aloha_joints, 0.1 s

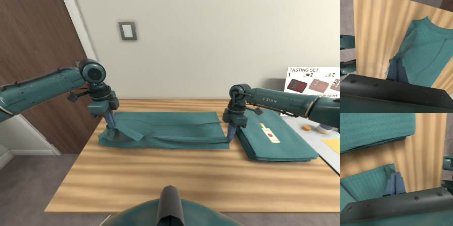R joints 87 43 -101 78 -80 91 -57, 479 -280 80, -30 -1 -96, -96 0 30, 3. L joints 85 49 -79 100 91 -100 142, 457 231 182, -7 0 -100, 100 1 -7, 3. Torso joints 390. Base. Head 0 40. Camera 114 0 527, 77 0 -64, 0 -100 0
[1.483, 0.853, -1.377, 1.751, 1.592, -1.747, 2.478, 0.03, 1.515, 0.756, -1.761, 1.353, -1.398, 1.593, -0.987, 0.02, 0.390, 0.000, 0.000, 0.000, 0.002, 0.699]

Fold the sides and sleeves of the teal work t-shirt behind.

[1.499, 0.862, -1.393, 1.767, 1.607, -1.742, 2.488, 0.05, 1.518, 0.763, -1.760, 1.366, -1.396, 1.597, -0.980, 0.00, 0.387, 0.000, 0.000, 0.000, 0.002, 0.699]
